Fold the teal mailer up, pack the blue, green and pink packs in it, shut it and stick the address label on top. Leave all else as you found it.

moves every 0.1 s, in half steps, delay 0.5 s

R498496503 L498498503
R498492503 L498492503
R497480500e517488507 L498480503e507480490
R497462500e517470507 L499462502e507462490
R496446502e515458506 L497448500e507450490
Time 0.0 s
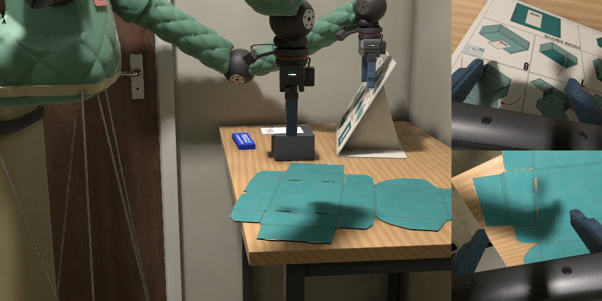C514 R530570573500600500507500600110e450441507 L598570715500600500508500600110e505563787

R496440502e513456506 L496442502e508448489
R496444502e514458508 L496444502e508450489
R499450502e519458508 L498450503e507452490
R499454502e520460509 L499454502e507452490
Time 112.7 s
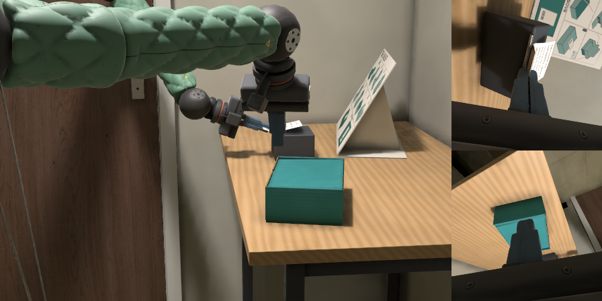C514 R520568532508590542402500518000e426512419 L526598699594534502534406500000e407494764

L482446497
L482438497
L480434493
L483434469498502499500
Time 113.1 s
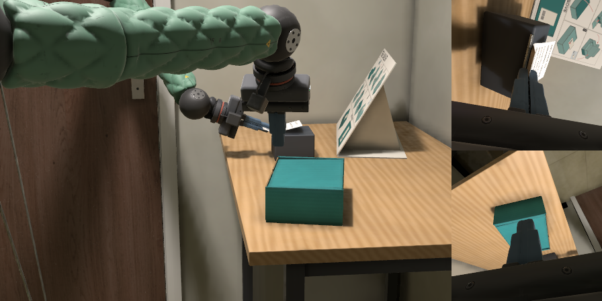C514 R520568532508590542402500518000e426512419 L526597698594534502534406500000e407494764

L489440439500504500500
L501460401500506500500e544522482
L510480375501506498500
L516492359501506498500
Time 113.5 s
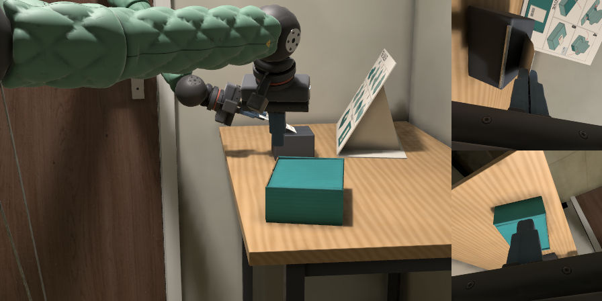C514 R520567532508590542402500518000e426512419 L522585698594535502535406500000e400486768

L515500357500508500500
L514498358500508500500
L513498360498508499500e591564439
L512496357498508499500e597560431
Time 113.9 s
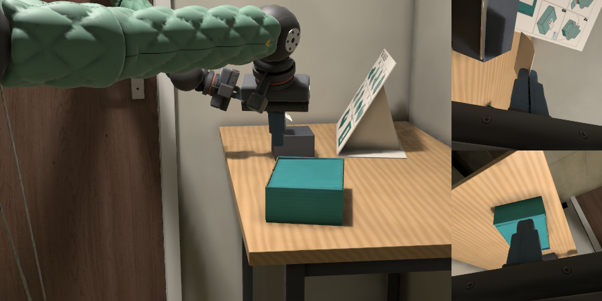C514 R520567532508590542402500518000e426512420 L521576684594535499535406499000e406488766

L516496359500508500500
L513498356500506500500
L515498357500506500500e592560411
L514500358500508500500e588554406
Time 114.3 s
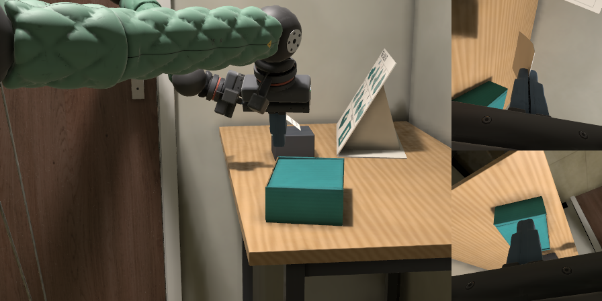C514 R520568532508590542402500518000e426512420 L525576659594535495535406498000e417498759

L516498359500508500500e583550402
L513502363500508500500e577552398
L512508374500506500500e570546400
L507524410
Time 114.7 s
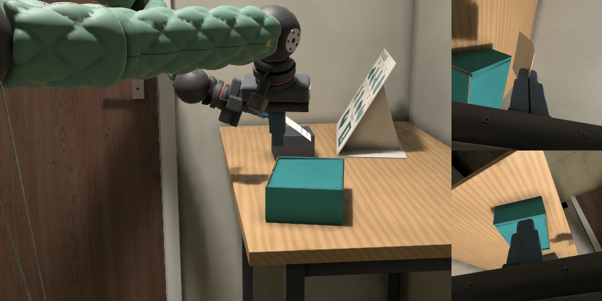C514 R520568532508590542402500518000e426512420 L528576626593534490534406497000e439513741

L503534453500502500500
L499526484
hold
hold
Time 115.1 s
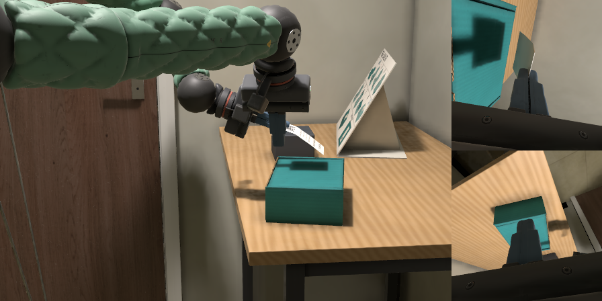C514 R520568532508590542402500518000e426512420 L532577598593534485534406494000e455523721

L498498503
hold
hold
L499498502
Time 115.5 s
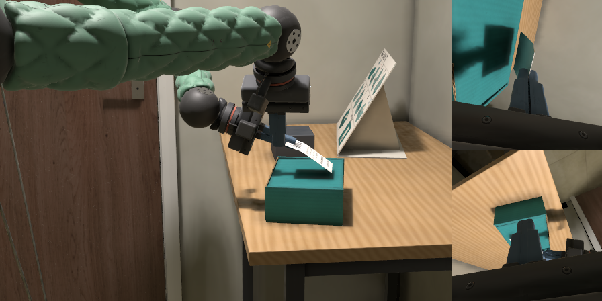C514 R520568532508590542402500518000e426512419 L533582588592535484534406494000e457527716

hold
L498498503
L499498502
hold
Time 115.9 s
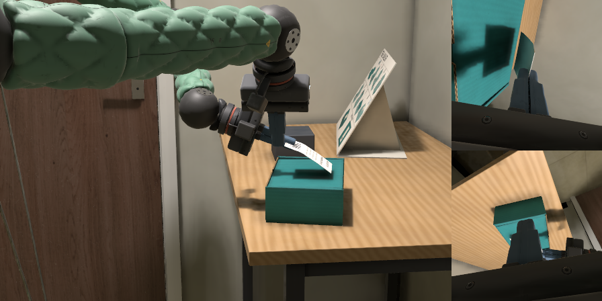C514 R520568532508590542402500518000e426512419 L533583589592535484534406494000e457527716

hold
R513506531497500500500 L498510499
R528516564 L498524499501500498500
R544524597494498501500e583518587 L494532501
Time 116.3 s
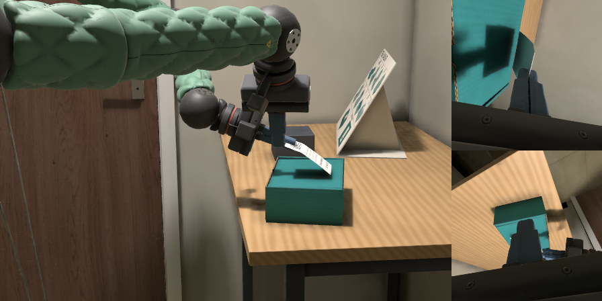C514 R520568532508590542402500518000e426512419 L533583589592535484534406494000e457527716

R551526609e590516602 L493530503
R554526618494500501500 L489528505
R553530620494500501500 L486528502
R554528621493500500500 L484526501
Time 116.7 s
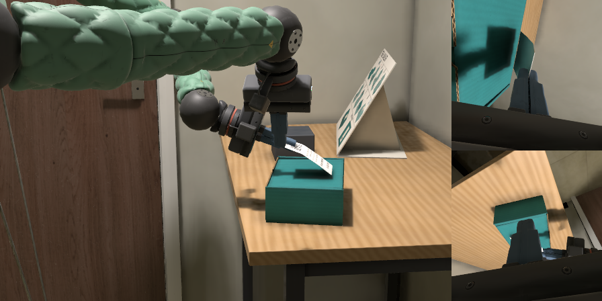C514 R523569538508591541402500518000e431513424 L533585589593534484534406494000e456529716

R554528618494500498500 L487524501e502510490
R553536613496500499500e565514634
R548550602496500499500 L497504498
R531568568
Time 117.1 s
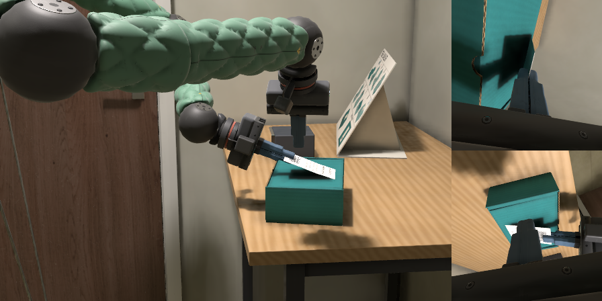C514 R533575558506592538402499517000e443515439 L532591589593534484534406494000e455531715

R513582531 L497498498
R502572504
R498544496
R497520498500500500500
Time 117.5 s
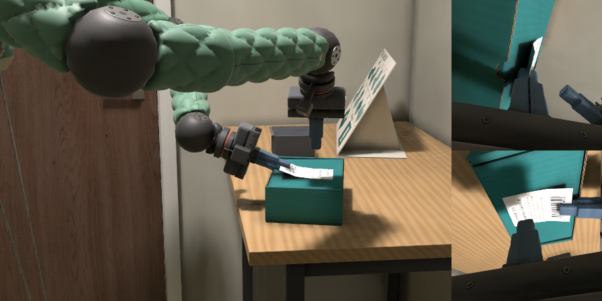C514 R546584584505594534401499517000e460519470 L530596590593534484533406494000e454533714

R497512498 L497498498500500500510
L497498500500500500509
hold
hold
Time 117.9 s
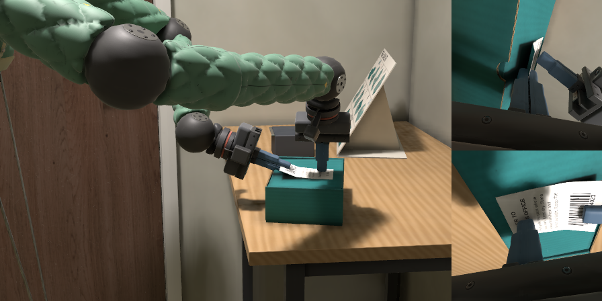C514 R548597589506594534401500517000e460525477 L530596590593534484534406494000e455533714

L494498498
L479496502
L459492510
L442478527
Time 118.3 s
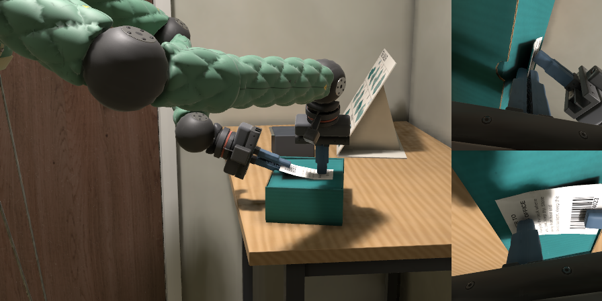C514 R548598589506594534401500517000e460526478 L530596590593534484533406494008e454533714

L432464545500500500504e470478553
L426444568e460458575
L429432587500500500517e448442588
L444420605e437424600
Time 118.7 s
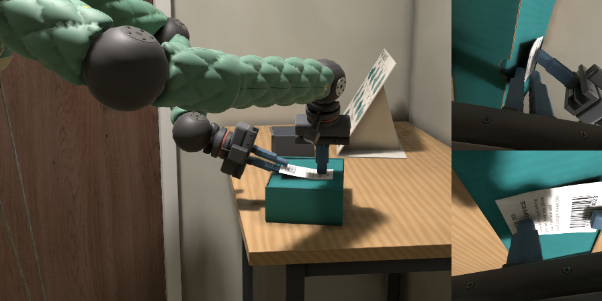C514 R548598589505594534401500517000e460526478 L528596590593534484533406494008e454533714

R497508498 L464416614500500500521e432412601
R497498498 L486416615e428406596
R492486497 L497420613501500498511e425406586
R467484501e500494493 L501432593e433418568
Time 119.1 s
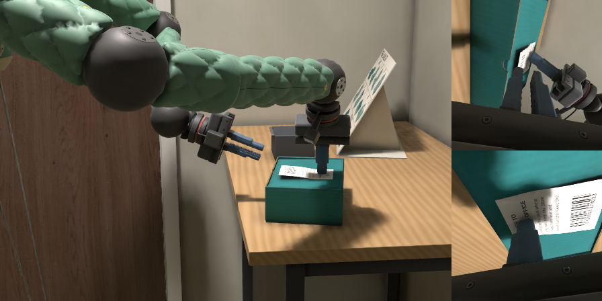C514 R548598589505594534401500517000e460526478 L514588601593534484534406494022e447529725

R445488505 L497448567e451440546
R453504504 L494472533
R481516499 L496488509
R496518499
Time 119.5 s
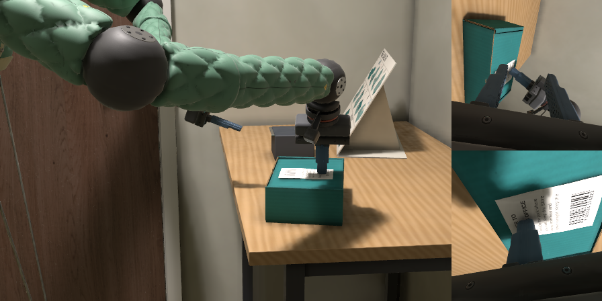C514 R548597589505594533401500517000e460526477 L508572624592535484534406494059e433512746

R500510500
R499496502
R493486503
R464484506
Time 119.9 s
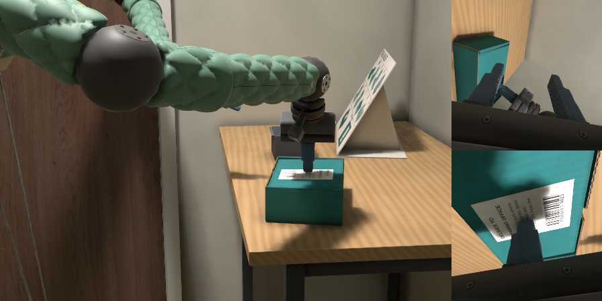C514 R540597590506594533401500517000e459526473 L508563637593534484533406493060e421499757

R435488508 L497496498
R445504505
R476516500
R496518499
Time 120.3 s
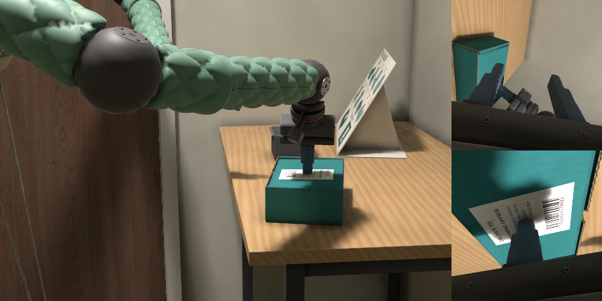C514 R540598590505594533401500517000e459526474 L508563637593534484533406494060e421499757

R500510500
hold
hold
hold
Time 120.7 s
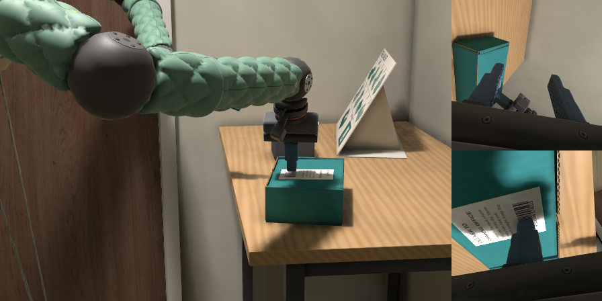C514 R531598591506594533401500517000e456528470 L508563637593534484533406493060e421499757

hold
hold
hold
L497496498
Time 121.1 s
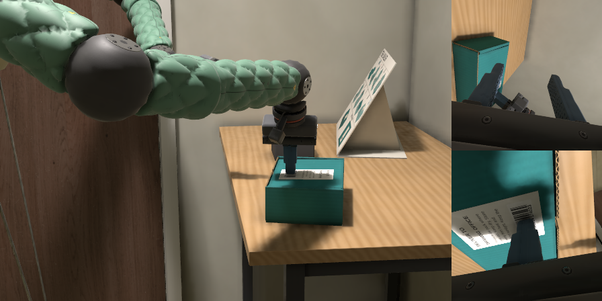C514 R531598591505594533401499517000e456528470 L508563637593534484533406494060e421499757

L498496496
L498496496
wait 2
R498472496e509486501
R495436487501500498522e510470485
R483408451504500498500e495460445
R464414411506500499540
R455422383507500497524
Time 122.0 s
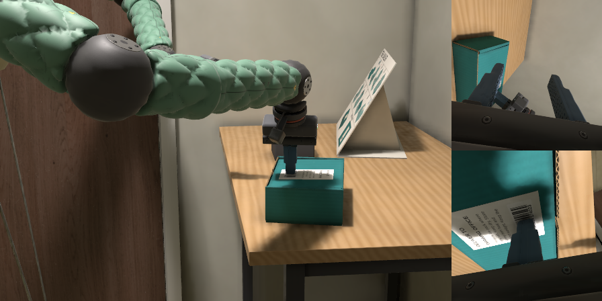C514 R531598591505594533401499517000e456528470 L508563636593534484533406493060e421499757

R451434375508500499528
R451442375507500500500
R457448384507500500513e437472405
R465456407
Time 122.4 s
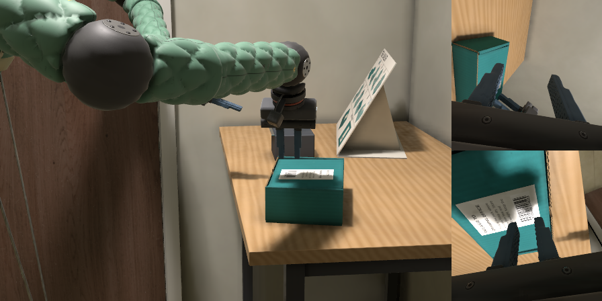C514 R530586585506594534401500517032e456523464 L509563637593534484534406494060e421499757

R475466431504500501500
R484482464
hold
R497498498
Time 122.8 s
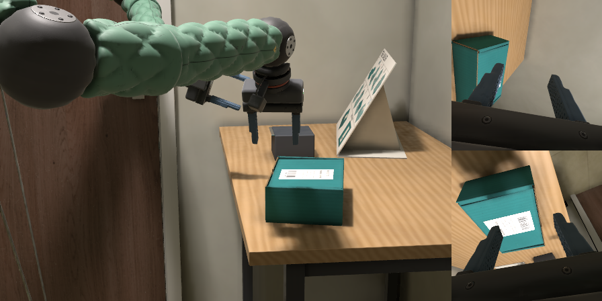C514 R520573561507592539402500517078e443518440 L508563636593534484533406493060e421499757

hold
hold
hold
hold
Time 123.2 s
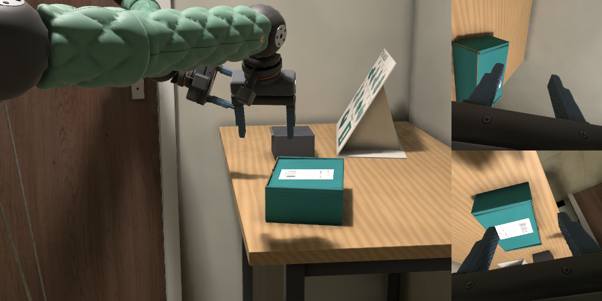C514 R516568549507591541402500517080e433513427 L508563637593534484533406494060e421499757

hold
hold
hold
hold
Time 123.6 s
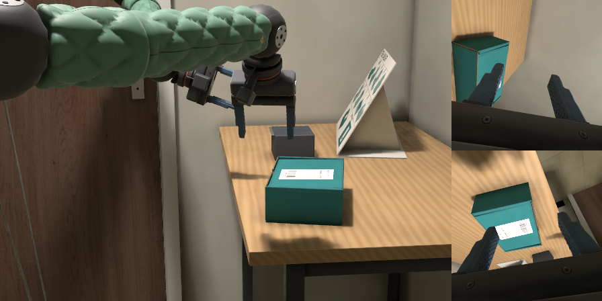C514 R516568549507591541402500517080e433513427 L508563636593534484533406493060e421499757

hold
hold
hold
hold
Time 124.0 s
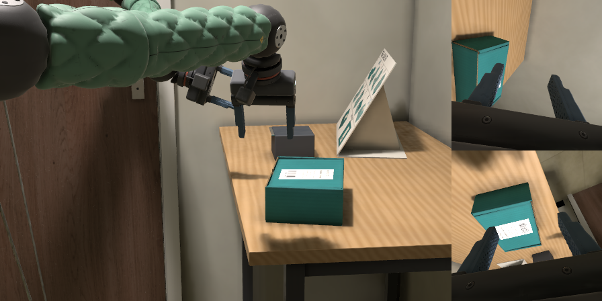C514 R516568549507591541402500517080e433513427 L508563636593534484533406493060e421499757

hold
hold
hold
hold
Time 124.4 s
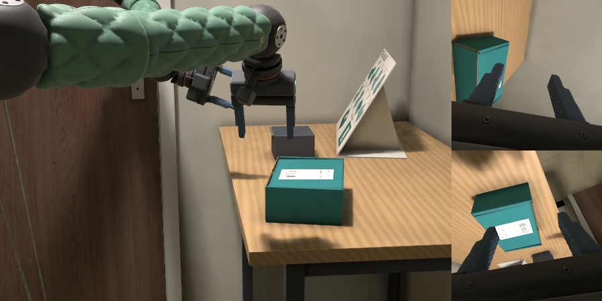C514 R516568549507591541402500517080e433513427 L508563636593534484533406494060e421499757

done
